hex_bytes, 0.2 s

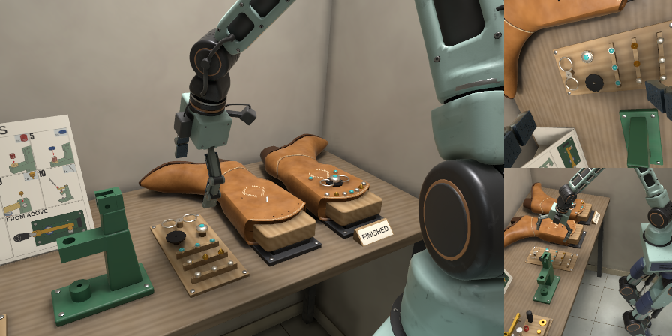R -119 363 729, -22 94 28, 47 35 -81, 138. Base. Camera 1345, 0 42 91, 100 0 0

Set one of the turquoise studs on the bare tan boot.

7E78058028077ED84D000800800800
